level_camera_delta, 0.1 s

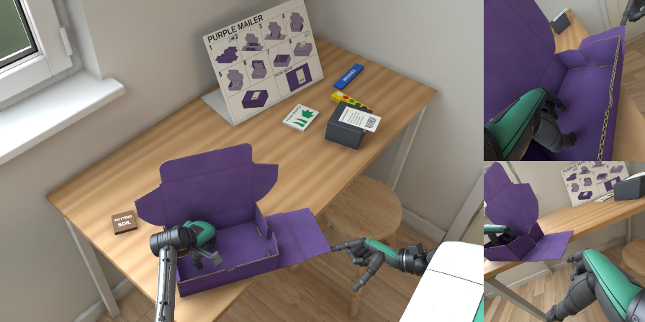R 267 1027 595, -80 52 -29, -33 0 94, 72, tips 15 -12 123, 16 106 124, 6 44 75, -10 40 66, -22 39 60. L -87 997 613, 1 100 0, -43 1 -90, 31, tips 15 -15 124, 15 -78 125, 6 -43 74, -10 -40 66, -22 -39 60. Base. Camera 1014, 0 73 68, 100 0 0

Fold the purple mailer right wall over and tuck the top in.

R471496491501501500501i500500500m500500500l499500500 L499509498499500500499t500500500i500500500m500500500r500500500l500500500 B500500500
